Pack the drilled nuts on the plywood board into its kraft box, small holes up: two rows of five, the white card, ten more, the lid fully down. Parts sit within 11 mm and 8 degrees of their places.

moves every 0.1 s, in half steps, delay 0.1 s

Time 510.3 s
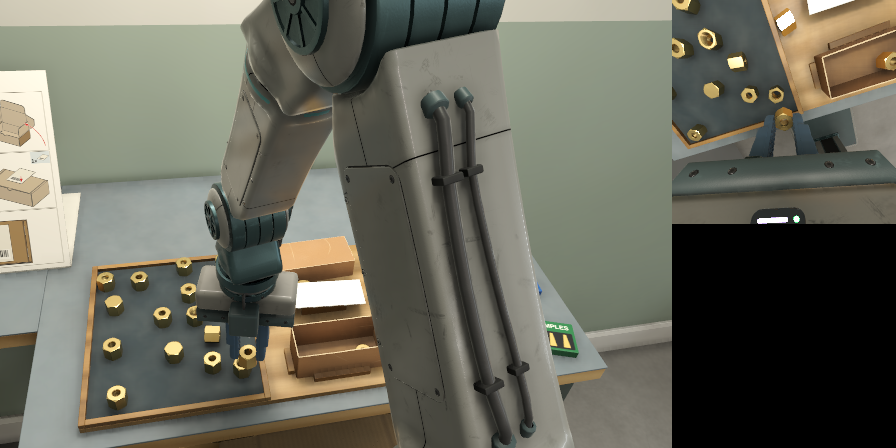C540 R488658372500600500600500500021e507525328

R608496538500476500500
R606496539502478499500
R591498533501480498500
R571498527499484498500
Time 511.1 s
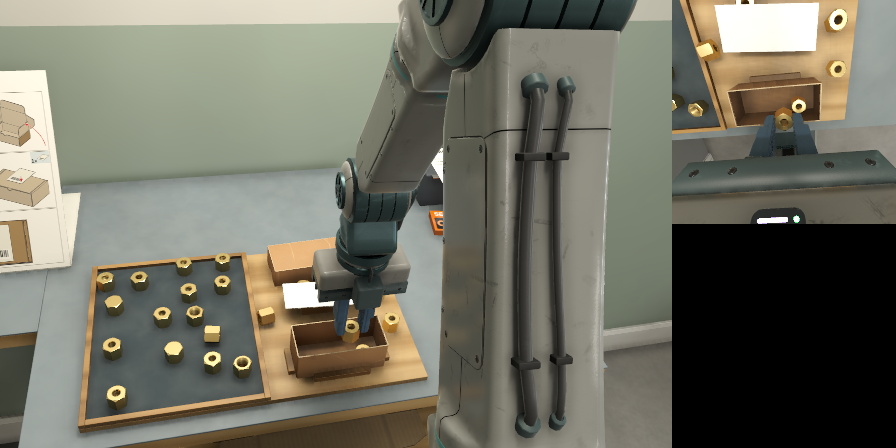C540 R518657382500600500597500523021e526524334

hold
R500516500
R498534499
R499544498
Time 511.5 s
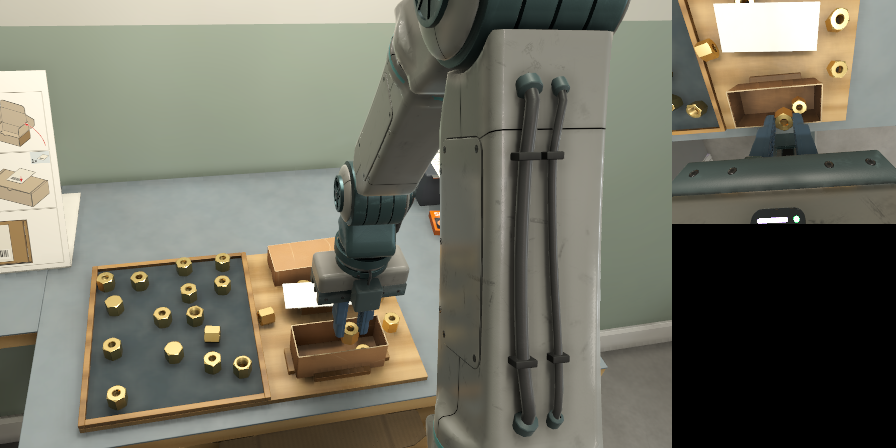C540 R518661382500600500597500523021e525526337

R501540498
R501534498
R504530499
R511518501
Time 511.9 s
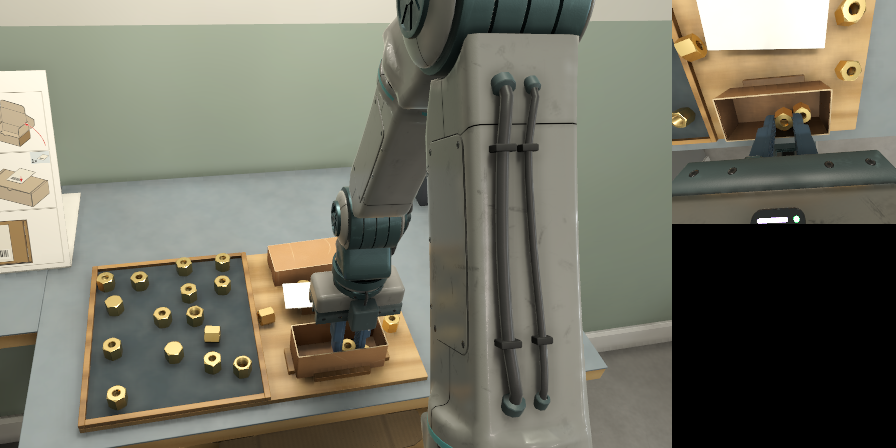C540 R518668382500600500597500523021e524530343

R518508503
R520502504
R518500505
R511500503
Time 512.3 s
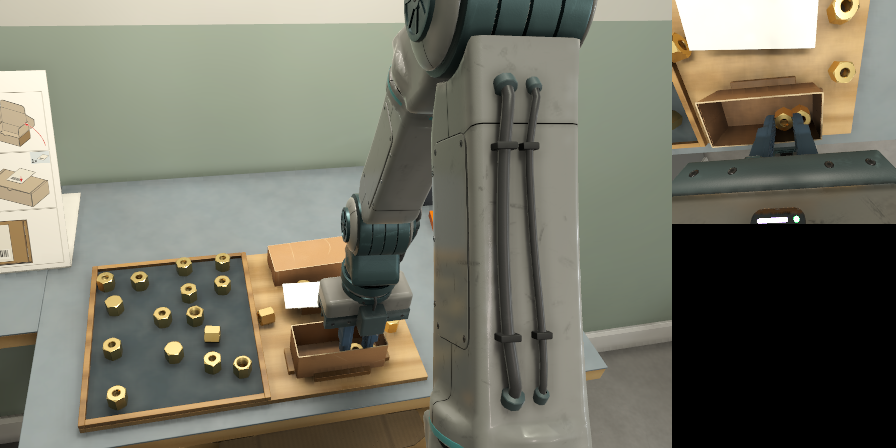C540 R522669383500600500597500523021e527531344

R504498501
hold
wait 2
R500500500500500500510
hold
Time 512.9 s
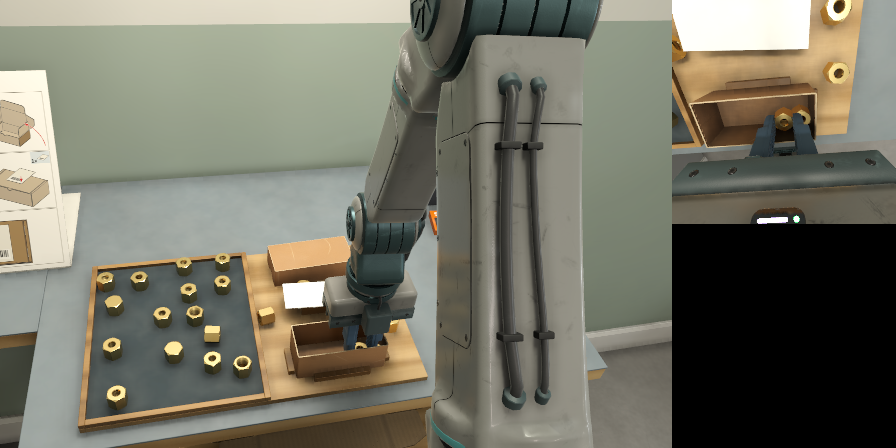C540 R523669383500600500597500523021e527531344

hold
hold
R500496500
R501476502500496500500
R502456508500490500500
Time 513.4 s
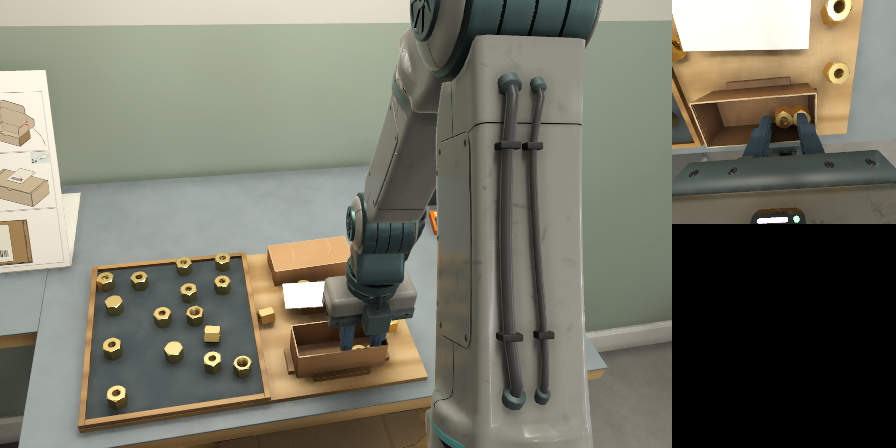C540 R523669383500600500597500523031e527531344

R505456517500478500500
R508472525500468500500
R509488529500464500500
R507496529500462500500
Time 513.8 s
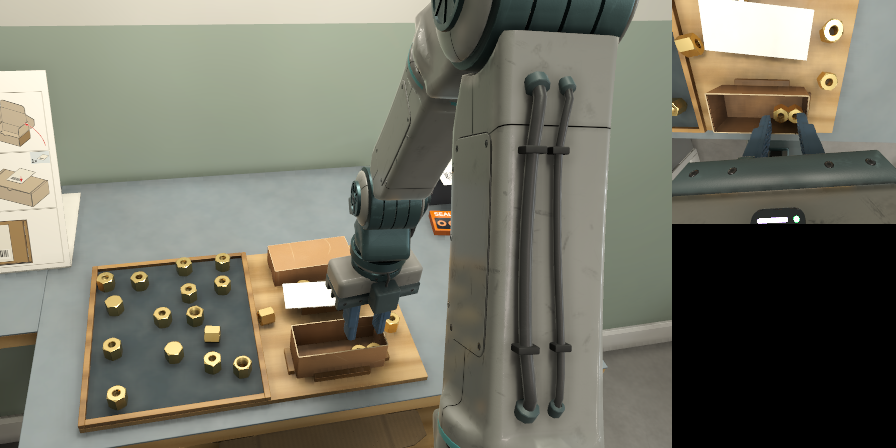C540 R524661387500600500592500540031e531528340

R507502529500462500500
R507504531500462500500
R509502531500462500500
R509502529500462500500
